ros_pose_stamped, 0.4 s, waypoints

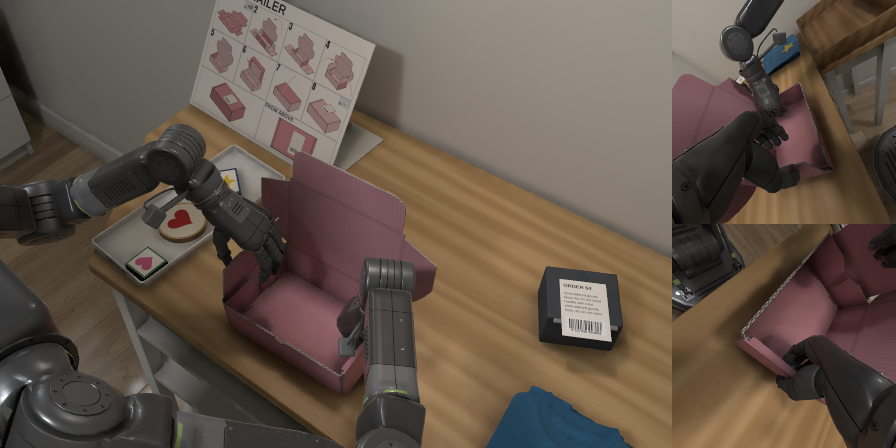R 480 -223 24, 22 -35 -91, -9 92 -38, 5, tips 15 45 123, 21 66 124, 4 66 124, -13 64 121, -27 66 109. L 398 -11 139, -1 2 -100, -34 94 2, 48, tips 15 -16 125, 21 -79 126, 4 -79 125, -13 -80 122, -27 -82 109. Base. Camera -38 -626 1047, 49 46 -74, 68 -73 -1
right_pose: {position: {x: 0.4803, y: -0.2234, z: 0.0243}, orientation: {x: -0.068, y: 0.975, z: -0.188, w: 0.100}}
right_gripper: {position: 0.0053}
right_thumb: {thumb_x: 0.0152, thumb_y: 0.0454, thumb_z: 0.1227}
right_index: {index_x: 0.0205, index_y: 0.0656, index_z: 0.1239}
right_middle: {middle_x: 0.0039, middle_y: 0.0660, middle_z: 0.1235}
right_ring: {ring_x: -0.0127, ring_y: 0.0635, ring_z: 0.1208}
right_little: {little_x: -0.0269, little_y: 0.0663, little_z: 0.1092}
left_pose: {position: {x: 0.3985, y: -0.0112, z: 0.1393}, orientation: {x: 0.173, y: -0.985, z: -0.011, w: 0.001}}
left_gripper: {position: 0.0483}
left_thumb: {thumb_x: 0.0149, thumb_y: -0.0155, thumb_z: 0.1245}
left_index: {index_x: 0.0213, index_y: -0.0789, index_z: 0.1255}
left_middle: {middle_x: 0.0036, middle_y: -0.0788, middle_z: 0.1254}
left_ring: {ring_x: -0.0128, ring_y: -0.0797, ring_z: 0.1217}
left_little: {little_x: -0.0273, little_y: -0.0816, little_z: 0.1090}
base: {forward: 0.0000, left: 0.0000, turn_left: 0.000}

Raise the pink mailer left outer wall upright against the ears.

right_pose: {position: {x: 0.4799, y: -0.2251, z: 0.0170}, orientation: {x: -0.066, y: 0.973, z: -0.201, w: 0.095}}
right_gripper: {position: 0.0000}
right_thumb: {thumb_x: 0.0209, thumb_y: 0.0803, thumb_z: 0.1007}
right_index: {index_x: 0.0201, index_y: 0.0496, index_z: 0.1190}
right_middle: {middle_x: 0.0043, middle_y: 0.0568, middle_z: 0.1214}
right_ring: {ring_x: -0.0119, ring_y: 0.0597, ring_z: 0.1199}
right_little: {little_x: -0.0269, little_y: 0.0653, little_z: 0.1092}
left_pose: {position: {x: 0.3868, y: 0.0637, z: 0.1251}, orientation: {x: 0.173, y: -0.984, z: 0.033, w: -0.005}}
left_gripper: {position: 0.0481}
left_thumb: {thumb_x: 0.0158, thumb_y: -0.0162, thumb_z: 0.1245}
left_index: {index_x: 0.0212, index_y: -0.0790, index_z: 0.1255}
left_middle: {middle_x: 0.0036, middle_y: -0.0780, middle_z: 0.1254}
left_ring: {ring_x: -0.0128, ring_y: -0.0793, ring_z: 0.1217}
left_little: {little_x: -0.0275, little_y: -0.0819, little_z: 0.1090}
base: {forward: 0.0000, left: -0.0001, turn_left: 0.000}
